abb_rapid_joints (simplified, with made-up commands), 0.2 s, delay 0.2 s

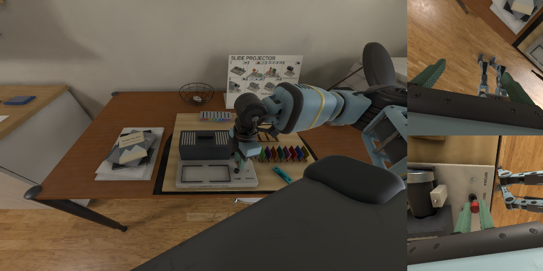R joints 108 61 -89 128 -87 90 -15, 360 -252 104, -15 3 -99, -98 14 15, 16. L joints 150 58 -86 107 -60 115 -123, 397 304 401, 0 0 -100, 0 -100 0, 110. Torso joints 419. Base. Head -24 47. Camera 180 -33 521, 62 -28 -73, -41 -91 0
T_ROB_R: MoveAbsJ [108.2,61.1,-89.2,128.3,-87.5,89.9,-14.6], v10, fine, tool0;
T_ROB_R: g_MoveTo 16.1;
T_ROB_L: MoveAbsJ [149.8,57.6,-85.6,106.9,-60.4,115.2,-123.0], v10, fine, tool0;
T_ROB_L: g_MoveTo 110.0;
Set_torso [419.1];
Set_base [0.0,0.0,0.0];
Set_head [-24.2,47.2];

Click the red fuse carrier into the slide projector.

T_ROB_R: MoveAbsJ [108.6,61.1,-91.2,128.2,-88.6,88.4,-14.8], v40, fine, tool0;
T_ROB_R: g_MoveTo 0.0;
T_ROB_L: MoveAbsJ [150.0,57.5,-85.6,106.8,-60.3,115.3,-123.0], v10, fine, tool0;
Set_base [-0.1,-0.1,0.0];
